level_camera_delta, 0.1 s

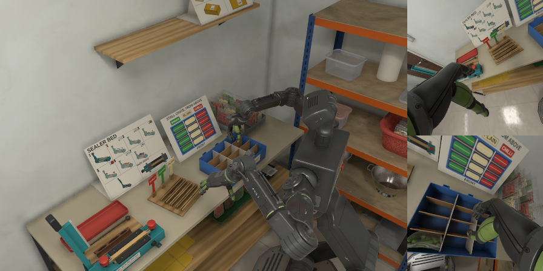R 126 1189 1544, 6 96 -26, -54 25 80, 34, tips 15 22 124, 23 72 125, 6 71 125, -10 40 66, -21 39 59. L 23 1017 982, 0 100 0, 88 0 -48, 96, tips 15 12 123, 21 -106 124, 4 -106 125, -13 -107 122, -28 -104 102. Base. Camera 1361, -2 60 80, 100 4 0

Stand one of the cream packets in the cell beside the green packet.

R506500541505517499499t500499500i501500500m500500500r500500500l500500500 L500500500500500500500 B500500500
